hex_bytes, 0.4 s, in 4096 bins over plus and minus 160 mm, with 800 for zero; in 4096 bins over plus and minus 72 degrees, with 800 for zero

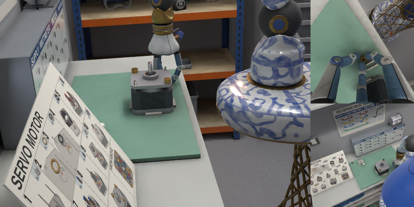R 2 554 1327, 0 100 0, 43 0 -90, 16, tips 0 -15 147, 15 8 147, -15 8 147. Base. Camera 583, -2 43 90, 100 5 0

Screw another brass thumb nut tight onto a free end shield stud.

800800800800800800FFF8008137F67F18037F48078047F3800800800
